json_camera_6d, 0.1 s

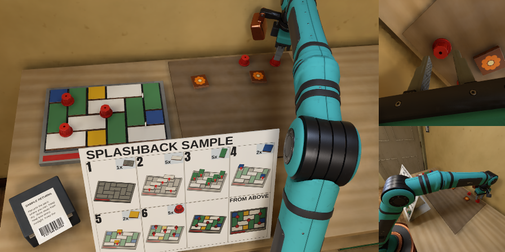R 302 -250 1223, -4 51 86, -27 83 -50, 36. Base. Camera 884, 6 -59 -81
{"arm": {"position": [0.302, -0.250, 1.223], "rotation": [0.963, 0.248, -0.104, -0.266, 0.825, -0.498], "gripper": 0.036}, "base": [0.000, 0.000, 0.000]}

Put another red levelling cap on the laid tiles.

{"arm": {"position": [0.302, -0.249, 1.228], "rotation": [0.963, 0.248, -0.104, -0.266, 0.825, -0.499], "gripper": 0.036}, "base": [0.000, 0.000, 0.000]}
